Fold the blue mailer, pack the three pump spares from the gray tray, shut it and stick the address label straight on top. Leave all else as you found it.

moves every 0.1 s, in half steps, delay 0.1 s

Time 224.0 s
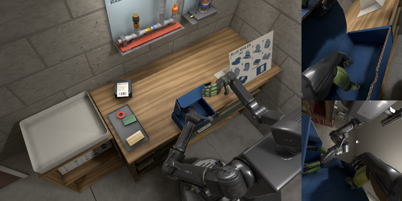C558 R581750422402517491500450413035t515523624i521573626m504572625r487572622l473575609e668767393 L568795403500600502490502401066t514496624i521416625m504416625r488415622l473412609e530761311

hold
R498502503t500498500i500498499 L498504503
Lt500497500
Rt499498500i500497499
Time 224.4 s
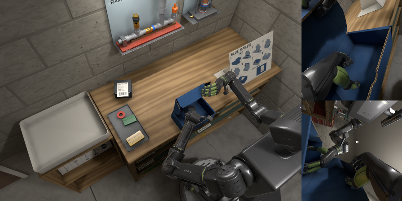C558 R580750423402516491500451413036t516522624i521574626m504572625r487572622l473575609e668767393 L568795403500600502490502401061t515492625i521417625m504416625r487415622l473412609e530761312

Lt500498500
L499510494t500499500
L499526487i500499500m500499500
Ri501496499 L496538483
Rt499498501i501496500 L496540483497500501500
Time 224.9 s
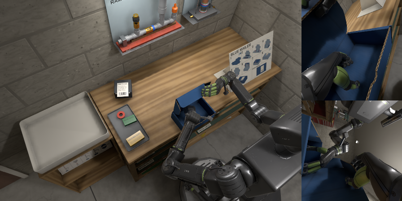C558 R581750422402516491500451413036t516522624i521573625m504572625r487572622l473575609e668767393 L568795403501600502490502401061t515492624i521416625m504416625r487414622l473412609e530761311

Lt500501501
Rt498498501i500496500 L496540488
hold
R496504502499500497500t499498500i500496499
R497504501498500496500i501496499
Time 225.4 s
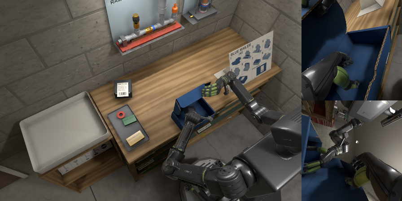C558 R581750422402516491500451413036t515521625i521573626m504572625r487572622l473575609e668767393 L568795402500600501490501401060t515490624i521416625m504413625r487414622l473412609e530761311

R497506501i501496499
Rt499499499
hold
hold
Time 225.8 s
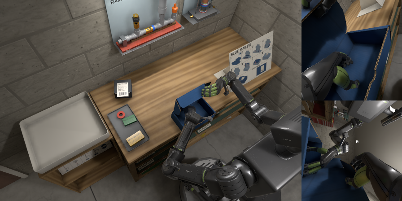C558 R581751422402517490500450414036t514521624i521572625m504572625r487572622l473575609e668767392 L568795402500600501490501401060t515489624i521416625m504413625r487414622l473412609e530761311

Rt500498500
R496502502497498498500t500497500i500498500m500501500r500501500l500501500
R496498502492498497500
R497494501486498496500t500493500i500502500m500504500r500504500l500504500
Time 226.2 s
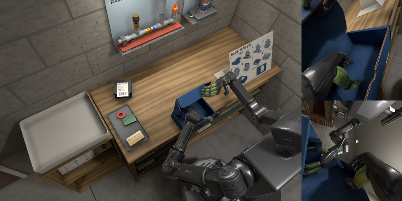C558 R581751422402517490500449414036t514521624i521572625m504572625r487573622l473575609e668767393 L568795402500600501490501401060t515489624i521416625m504413625r487414622l473412609e530761311

R499488502477496492500i500502500
R499482502469496490500t501492501i500506500m500506500r500506500l500506500
R496480502466496490500i500505500l500504500
R494480501464498489500i500507500m500505500r500505500l500505500
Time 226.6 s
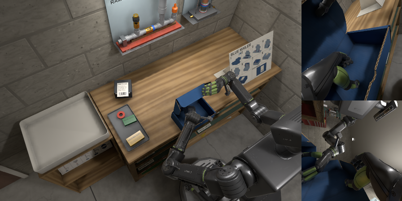C558 R581748422403520484499436423047t514515624i521576625m504577625r487577622l473579609e668767393 L568795403500600501490501401060t515490624i521416625m504414625r487414622l473412609e530761311

R494482501465500485500i500505500
R493482503467500484500t500498500i500506500m500504500r500504500l500503500
R495482504467502484500i500505500r500503500l500503500
R497484508467502484500t500497500i500504500m500504500r500504500l500504500
